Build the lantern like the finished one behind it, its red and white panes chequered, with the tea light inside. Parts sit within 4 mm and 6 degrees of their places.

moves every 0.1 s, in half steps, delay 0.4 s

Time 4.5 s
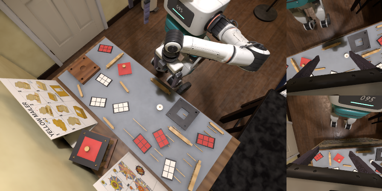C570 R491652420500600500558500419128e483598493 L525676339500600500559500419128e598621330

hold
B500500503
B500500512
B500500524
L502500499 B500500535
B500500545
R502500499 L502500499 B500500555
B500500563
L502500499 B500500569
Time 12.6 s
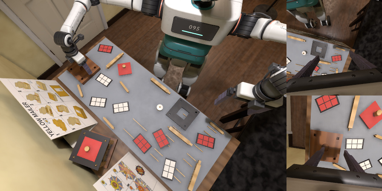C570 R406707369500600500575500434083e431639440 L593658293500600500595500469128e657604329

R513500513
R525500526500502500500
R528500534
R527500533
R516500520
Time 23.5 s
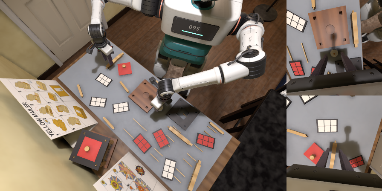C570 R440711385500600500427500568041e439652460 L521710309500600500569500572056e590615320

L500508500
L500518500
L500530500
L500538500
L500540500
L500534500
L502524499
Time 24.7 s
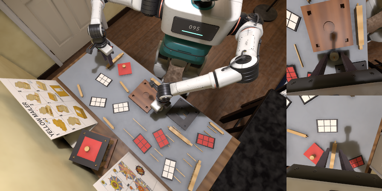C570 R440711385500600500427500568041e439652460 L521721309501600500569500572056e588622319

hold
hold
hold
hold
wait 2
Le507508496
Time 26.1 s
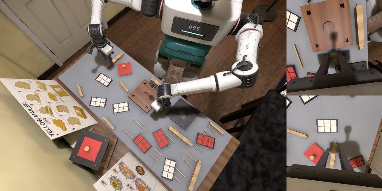C570 R440711385500600500427500568041e439652460 L521721310500600500569500572036e592630315

R503476505516500484500 L492468506e503508501
R504452507531500472500 L470448527500498500500
R504434507549500458500 L442436554
R504470502556500450500 L423448571500498500500
R502530499555500449500 L416474579500496500500
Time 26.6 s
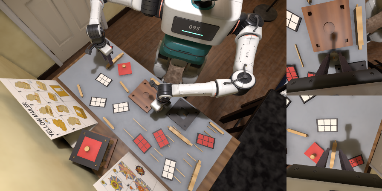C570 R441710386504600504427500568041e438651459 L521719310500600500569500572036e595640313

R500550500544500458500 L435504561
R499538498528500474500 L463524535
R500518500514500488500 L487522513
R500506500 L497510502
hold
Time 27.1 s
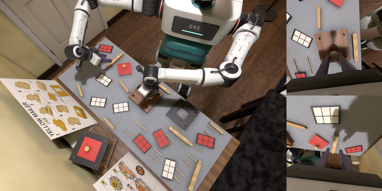C570 R441706386542579545427500568041e430636431 L504707326500600500567500574036e580635320

hold
hold
R500508500 L500502500
R501516502 L500508500
R499530503 L500514500
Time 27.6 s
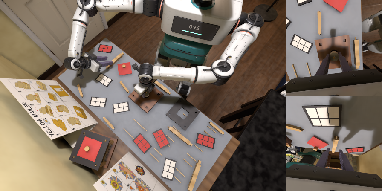C570 R442709386549570552427500568041e429636419 L501711329500600500567500574036e575638324

R498538501 L500518500
R500540500 L500518500
R500534500 L500516500
R500524500 L500510500
R500512500
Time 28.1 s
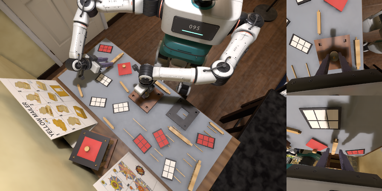C570 R441714387548570552427500568041e429637418 L501713329500600500567500574036e575638324

L500502500
hold
hold
R500500500500500500470 L500500500499500498520
hold
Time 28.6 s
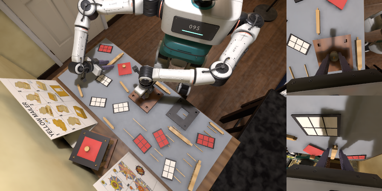C570 R441721387548571552427500568041e430639415 L501716329500600500567500574036e575640324

hold
hold
hold
hold
hold
hold
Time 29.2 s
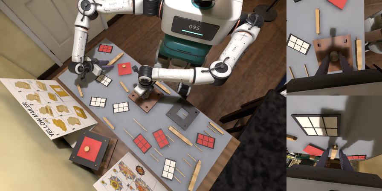C570 R442721387548571552427500568033e430639415 L501716329501600500567500574049e575640324

R502486499495500503500 L500482500
R504466495491500508500 L504464495498496501500
R519442485482500517500 L524454464495480503500
R536426471474500522500 L546456433492462506483
R554422459471500525500 L561466408490450509500
R567428452470500527500 L568480401490448509500
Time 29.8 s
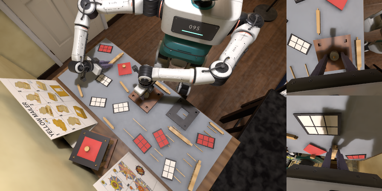C570 R442719386547573550427500568019e429639417 L501714328501600500567500574056e575639324

R575436447469500528500 L570488397491448511500
R580442444467500527500e503474493 L570490397491448511500
R585448443469500526500e502464474 L570492397492448513500
R583452441469500526500e505452458 L569496398491448516500
R587456439467500527500 L570498397491448516500
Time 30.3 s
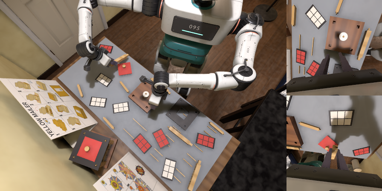C570 R454700376526592529426500568019e430635431 L515705307495599490533511594039e591633315

R588458438467500527500 L570498397493450514500
R590460437467500527500 L570500397494450516500
R590464437467500527500 L570502397493450519500
R593470437469500528500e579402384 L570504397493450522500e556508501
R594474436469500528500e605402381 L569504395494450523500
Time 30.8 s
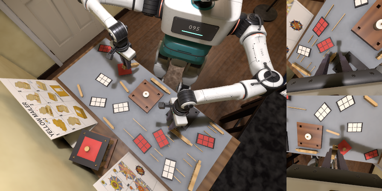C570 R479685359497600496426500567019e432620418 L536703276489597478478519596039e616632309

R596480435469500528500e627414385 L570506397496452522500
R593490435467500527500e646434392 L570512400497452524500
R588510441467500527500 L567516402497454524500
R576526449471498525500 L561518411496458522500
R547534466479498519500 L541522436495468518500
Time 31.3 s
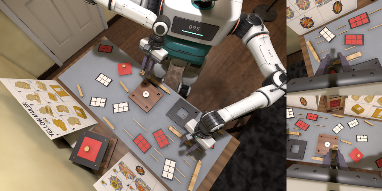C570 R502677343472591470426500567019e449600393 L553704251483593468437515576039e628635309

R520532484486500512500 L523522463498480511500
R504520495492500506500 L509512484499490506500
hold
hold
R498500501
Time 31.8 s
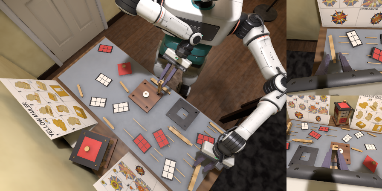C570 R520682330454573449426499567019e487590368 L568709229479589459412501548039e634641310

hold
hold
R500504500 L498508501
R498508501 L498516501
R498512501 L499530503
R500516500 L501538502
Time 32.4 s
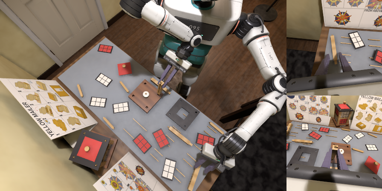C570 R520684330453571448426500567019e492592366 L568710228479588458411500546039e635642310

R500518500 L501540502
R500516500 L500536500
R500510500 L500524500
R500504500 L500512500
R500502500
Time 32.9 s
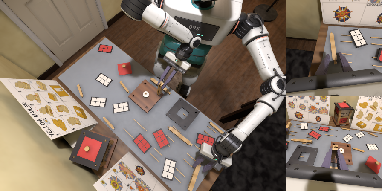C570 R520687330453571448426500567019e492593365 L568717228479588458411500546039e634645310

hold
hold
hold
hold
R500506500 L500500500500500500471
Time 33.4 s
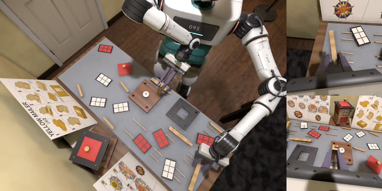C570 R520689330453571448426500567019e493594364 L568721228479588458411500546039e634648310

R500514500
R500516500
R500512500500500500519
hold
R501502502
hold
R500500500
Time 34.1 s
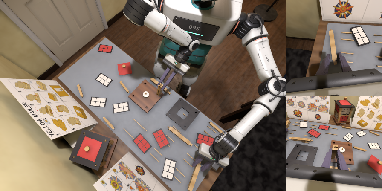C570 R520691330453571448426500567019e494595362 L568721228479588458411500546025e634648310

hold
hold
hold
hold
hold
hold
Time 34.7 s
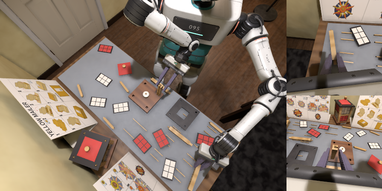C570 R520692330453571448426500567038e495596362 L568721228479588458411500546019e634648310

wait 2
R500484500 L496484505503506501500
R500466500501496497500e482476524 L491466516507516500500
R503444501504482492500 L480446542516532499500
R506426498507466486500 L468434570523548502500
R503418498505454479500 L458430588526558507500
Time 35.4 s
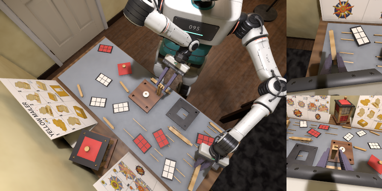C570 R520692330453571448426500567038e494596362 L568721228479588458411500546019e634648310

R501416497504446478500 L455432598527560508500
R494416499503444479500 L453436602526562514500
R487418499500444478500 L452438605526562516500
R476422500497444478500 L453438606523560520500
R463428499494444477500 L452438607521560524500
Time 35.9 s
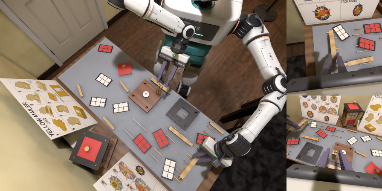C570 R521676330473577442413506549038e473589377 L562707242467593481431490572019e635643310

R449440496490444478500 L453440609522558529500
R439460495487444477500 L455444608522556533500
R437490492484446477500e468606575 L455448605520552537500
R444516485481448479503e482590548 L454450603519550538500
R474538476478452478500 L454456603519546538500
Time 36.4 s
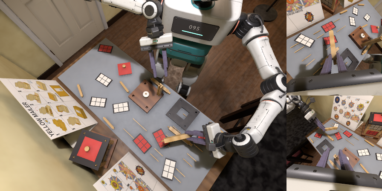C570 R515652330527575440404528493038e434615414 L548688273453584528489463592019e630642309

R511548471477454477500 L458464598518542541500
R528540477483466482500 L469480576515532533500
R529524485488478489500 L479496548510520522500
R518508495492490496500 L488502522505508511500
R507502500497496499500 L496502508
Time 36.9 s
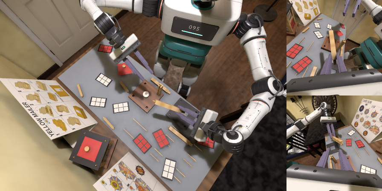C570 R503653327564558450424541450038e429634426 L537676299450561561540454579019e624648309

hold
hold
hold
hold
hold
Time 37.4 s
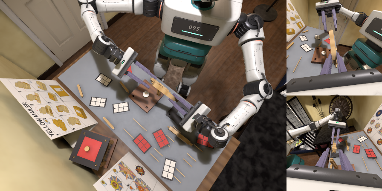C570 R508659323578547459439542433041e429638420 L532674311451547574561458567019e621654310

R507506496
R516510492
R529516485
R535520484
R527516487
R514510493
hold
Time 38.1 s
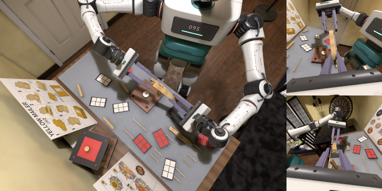C570 R510660321578547459439542433041e429638417 L532674310451547573560458567019e621654310

hold
hold
R500500500500500500469
hold
hold
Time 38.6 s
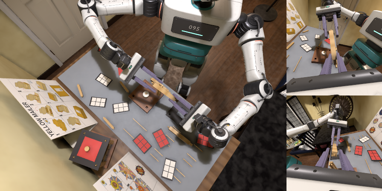C570 R515663319578547459439542433041e430639414 L532674310451547573560458567019e621654310

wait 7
L500500500500500500519
hold
hold
hold
hold
hold
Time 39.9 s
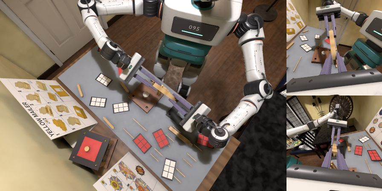C570 R515663319578547459439542433019e430639414 L532674310451547574561458567019e621654310

R496498501506502501500 L504496492
R491498504514506503500 L514488478
R480498509524512508500 L530486492489502495500
R467500512538520513500 L547494531474504486500e565468500
R457504515547526516500 L556506566462506480500
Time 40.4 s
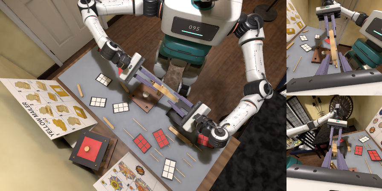C570 R515663319578548459439543434019e430638414 L533674310451547574561458567038e621654310

R450510515551532519500 L552518588457508476500
R447518514552536520500 L538528600453510474500
R444522514549540522500 L523538605452512472500
R444526514548542525500 L503548601453512469500
R445532511545546527500 L478558589453512469500
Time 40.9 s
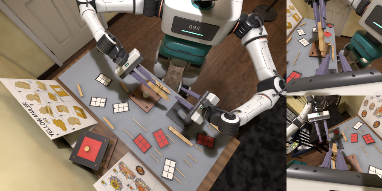C570 R507663322566567465425553460019e430632413 L543673317459566563559466574038e632648310

R448534509541548528500 L454568567454512471500
R452538508537550530500e521462464 L435576539455512470500
R455540509534552533500e525462459 L425580514455512470503
R461540507530552533500e527468458 L429584495455512470500
R472538505523546530500e527474458 L443578483460510474500
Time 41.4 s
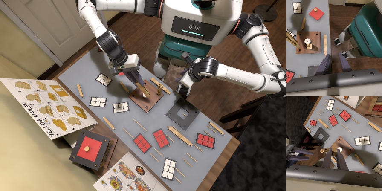C570 R491671326534592482410537522019e434622404 L542688344490597524561487578038e621634309

R483530504515532522500 L467562484472506480500
R492518503507520514500 L488540489483504490500
R498508501503510508500 L497520495492502496500
hold
hold
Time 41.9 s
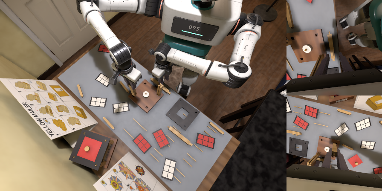C570 R482681328503600499423503564019e441614393 L527708344517598487566499575041e582631320

hold
hold
R503504501 L500508500
R501508502 L500516500
R500512500 L500528500
R500516500 L497538499
